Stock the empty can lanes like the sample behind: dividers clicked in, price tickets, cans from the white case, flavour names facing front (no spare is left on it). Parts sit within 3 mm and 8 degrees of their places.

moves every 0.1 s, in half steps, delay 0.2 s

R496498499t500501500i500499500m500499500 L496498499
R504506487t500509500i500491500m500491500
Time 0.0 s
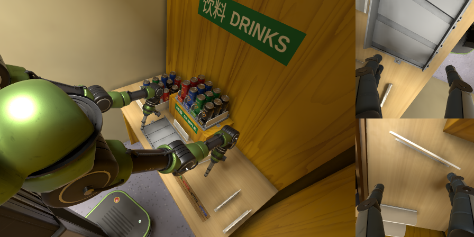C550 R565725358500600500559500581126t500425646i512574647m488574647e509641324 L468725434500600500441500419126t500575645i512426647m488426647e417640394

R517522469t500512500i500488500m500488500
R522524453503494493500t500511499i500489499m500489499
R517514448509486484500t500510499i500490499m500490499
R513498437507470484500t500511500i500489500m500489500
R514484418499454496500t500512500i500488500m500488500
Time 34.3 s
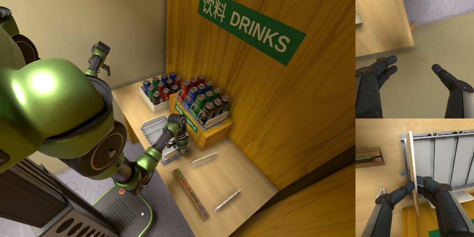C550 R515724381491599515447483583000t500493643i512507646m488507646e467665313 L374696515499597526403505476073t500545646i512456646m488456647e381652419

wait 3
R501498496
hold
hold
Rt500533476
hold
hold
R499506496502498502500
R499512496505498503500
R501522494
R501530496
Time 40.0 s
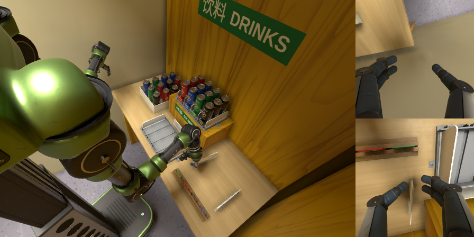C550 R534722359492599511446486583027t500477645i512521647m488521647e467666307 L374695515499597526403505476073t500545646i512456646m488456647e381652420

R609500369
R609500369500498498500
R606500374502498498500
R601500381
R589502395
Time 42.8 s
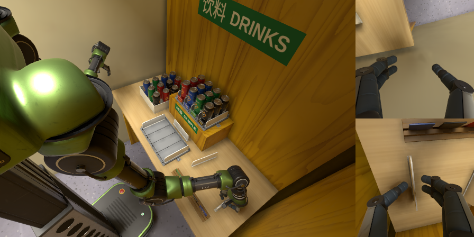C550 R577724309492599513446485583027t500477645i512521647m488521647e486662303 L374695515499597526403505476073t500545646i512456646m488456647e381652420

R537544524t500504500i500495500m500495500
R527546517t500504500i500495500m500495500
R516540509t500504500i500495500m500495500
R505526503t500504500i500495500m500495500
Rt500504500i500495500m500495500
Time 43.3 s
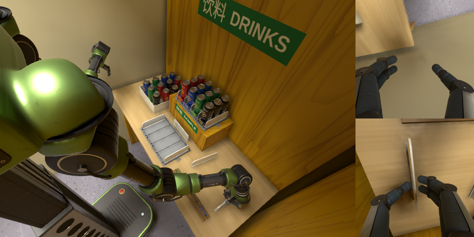C550 R584732314491599513446485583013t500484645i512514647m488514647e495659305 L375695515499597526403505476073t500545646i512456646m488456647e381652420

Rt500504500i500495500m500495500
Rt500504500i500494500m500494500
Rt500504500
Rt500507497i500494497m500494497
Rt500523486i500482489m500482489
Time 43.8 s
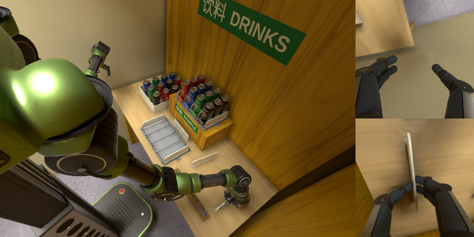C550 R584734315492599513446485583002t500489646i512507647m488507647e496658305 L374695515499597526403505476073t500545646i512456646m488456647e381652419

Rt500535474i500471481m500471481
R500498498t500537471i500469479m500468479
Ri500468479
Rt500535473
hold
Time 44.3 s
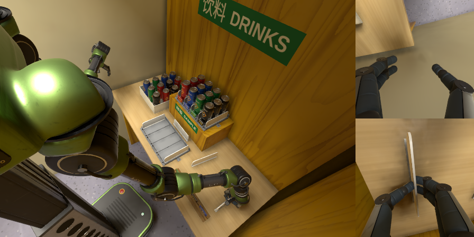C550 R584735315492599513446485583000t500492643i512506646m488506646e496658305 L374695515499597526403505476073t500545646i512456646m488456647e381652419

R498484500m500468479
R498456500
R491430508
R481414518
R460416536
R441424557
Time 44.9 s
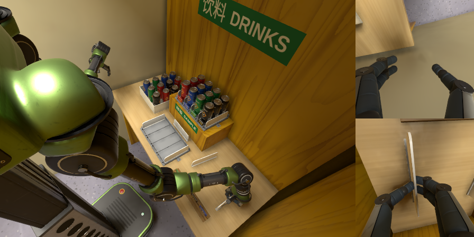C550 R584727315492599513446485583000t500492643i512506646m488506646e495659305 L374695515499597526403505476073t500545646i512456646m488456647e381652419

R419444579
R403462596
R393478608
R388490613
R386496615
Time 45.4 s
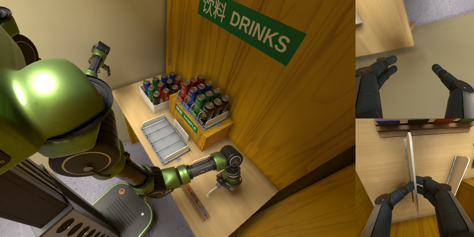C550 R569714330492599512446485583000t500492643i512506646m488506646e484662307 L374695515499597526403505476073t500545646i512456646m488456647e381652419

R386500614
R386500614
R386500614502502502500
R386502615
R386502615t500534474
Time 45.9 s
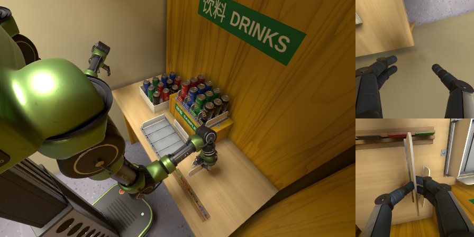C550 R545713355493599512446486583000t500492643i512506646m488506646e473665309 L374695515499597526403505476073t500545646i512456646m488456647e381652419

R386502615506500501500
R386502615510500498500
R390506611513500496500
R396512602513500496500
R412522587
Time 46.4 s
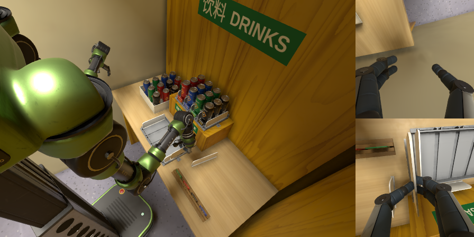C550 R521714380494599515446484583000t500492643i512506646m488506646e468665313 L374696515499597526403505476073t500545646i512456646m488456647e381652420

R431532569503500504500
R454540549495500507500
R476544527489500508500
R490538512491500506500
R498524502495500505500
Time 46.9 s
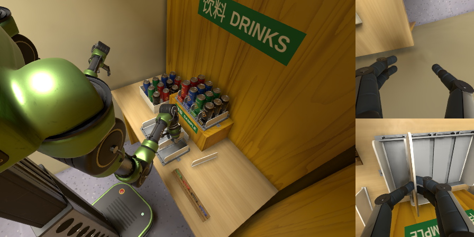C550 R505720396494598517446482582000t500492643i512506646m488506646e467664319 L374696515499597526403505476073t500545646i512456646m488456647e381652419

R500508498498500502500
hold
hold
hold
hold
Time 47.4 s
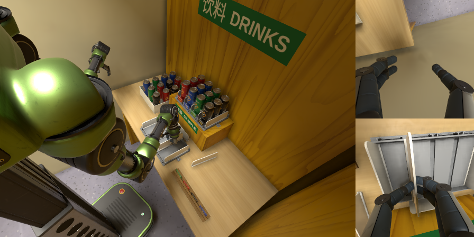C550 R504724397491599514447484583000t500492643i512506646m488506646e468662323 L374695515499597526403505476073t500545646i512456646m488456647e381652419

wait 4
Rt500534475i500467478m500467478
R501500496
hold
hold
R501504496502500502500
R501510496
R501520496502502502500
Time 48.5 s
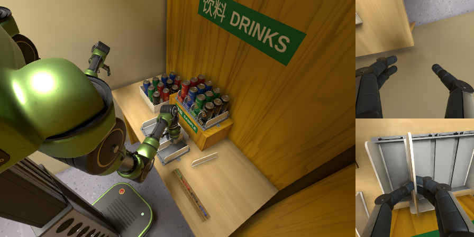C550 R504724397491599514447484583000t500492643i512506646m488506646e468662323 L374696515499597526403505476073t500545646i512456646m488456647e381652419

R501528496502502502500
R502534498
R502538498
R502534500
R502528498
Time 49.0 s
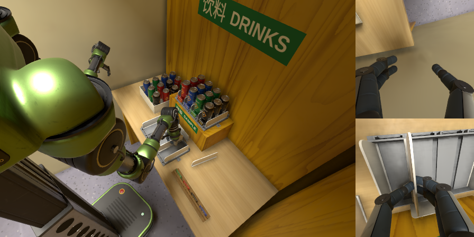C550 R504729396490598515448482583000t500492643i512506646m488506646e468663323 L374696515499597526403505476073t500545646i512456646m488456647e381652419

hold
hold
hold
R501504496
hold
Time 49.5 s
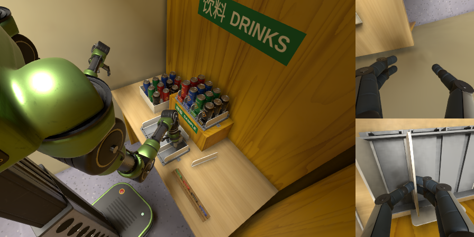C550 R504733397490598515448482583000t500492643i512506646m488506646e469662323 L374695515499597526403505476073t500545646i512456646m488456647e381652419

hold
R500512498493500495500
R500518498489500494500t500533476m500467477
R500524498491500494500
R499530496t500535473i500469480m500468480
hold
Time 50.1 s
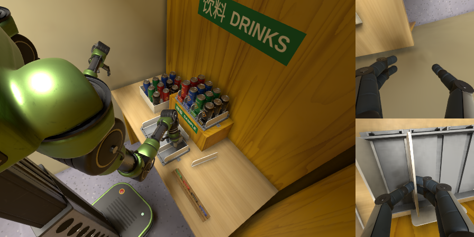C550 R504733397492599513447485583000t500493643i512506646m488506646e469662325 L374695515499597526403505476073t500545646i512456646m488456647e381652420

R503528495
hold
hold
R501514496
R503502495
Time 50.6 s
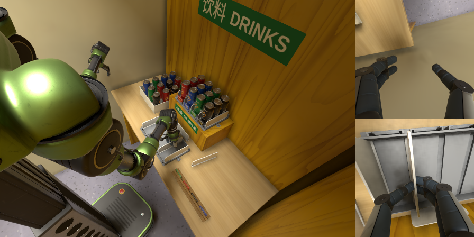C550 R504734397493599512447487584000t500493642i512506645m488506645e469661326 L374695515499597526403505476073t500545646i512456646m488456647e381652420

R503496495
R503494495
R501492496498500498500
hold
hold
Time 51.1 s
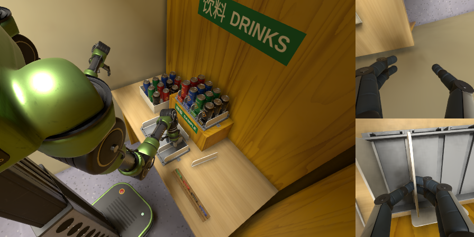C550 R504734397493599511447487584000t500493643i512506646m488506646e469662325 L374696515499597526403505476073t500545646i512456646m488456647e381652420

hold
R504496497t500528482i500475486m500475486
Rt500510495i500491496m500491496
Rt500499500i500501500m500501500
R503492495t500498500i500502500m500502500
R501476496t500497500i500503500m500502500
R501458496t500496499i500503499m500503499
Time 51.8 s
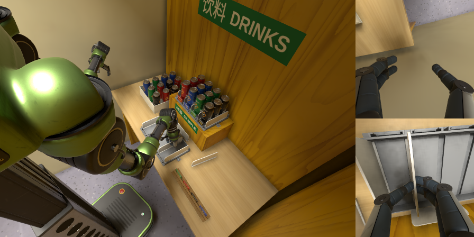C550 R504733397493599510447488584000t500491643i512508646m488508646e469662326 L374695515499597526403505476073t500545646i512456646m488456647e381652419

R505448495t500489501i500513499m500513499
R512450490t500490502i500512500m500515499
R531462478i500509501m500510501
R551476467500502500500t500496501i500503501m500503501
R577488452502506502500
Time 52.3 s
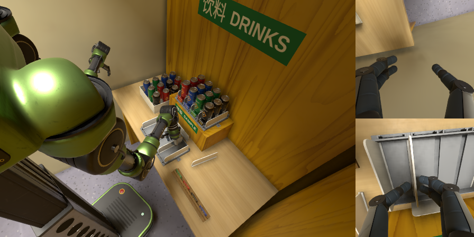C550 R505726396494599510447488584021t500481644i512519646m488519646e468662325 L374696515499597526403505476073t500545646i512456646m488456647e381652419

R597494440502512502500
R611496430502514502500
R619498426502514500500
R617498429502514500500
R610500432502514500500
